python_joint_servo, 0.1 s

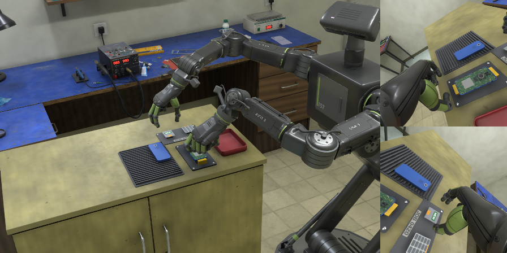R joints 106 51 -101 86 -103 62 -139, 609 -287 67, 1 1 -100, 100 -1 1, 63, tips 15 8 125, 24 85 126, 6 86 126, -10 40 66, -22 39 60. L joints 88 14 -75 84 56 -80 71, 578 -38 68, -1 -21 -98, -100 1 0, 29, tips 17 -17 107, 16 -77 107, 6 -44 74, -10 -40 67, -22 -39 60. Torso joints 356. Base. Camera 1102 1204 918, -32 -81 -49, -92 39 -5
right.servo_j([1.853, 0.885, -1.771, 1.507, -1.802, 1.077, -2.424])
right.gripper.move(0.063)
right.move_thumb(0.015, 0.008, 0.125)
right.move_index(0.024, 0.085, 0.126)
right.move_middle(0.006, 0.086, 0.126)
right.move_ring(-0.010, 0.040, 0.066)
right.move_little(-0.022, 0.039, 0.060)
left.servo_j([1.528, 0.248, -1.301, 1.470, 0.970, -1.401, 1.248])
left.gripper.move(0.029)
left.move_thumb(0.017, -0.017, 0.107)
left.move_index(0.016, -0.077, 0.107)
left.move_middle(0.006, -0.044, 0.074)
left.move_ring(-0.010, -0.040, 0.067)
left.move_little(-0.022, -0.039, 0.060)
torso.move(0.356)
base.move(0.000, 0.000, 0.000)

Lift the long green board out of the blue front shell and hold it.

right.servo_j([1.864, 1.006, -1.766, 1.565, -1.783, 1.080, -2.498])
right.move_index(0.024, 0.086, 0.126)
right.move_middle(0.006, 0.086, 0.125)
right.move_little(-0.021, 0.039, 0.060)
left.servo_j([1.555, 0.097, -1.329, 1.343, 0.954, -1.394, 1.285])
left.move_thumb(0.017, -0.017, 0.106)
left.move_index(0.016, -0.078, 0.108)
left.move_middle(0.006, -0.044, 0.075)
left.move_little(-0.021, -0.039, 0.060)
torso.move(0.355)
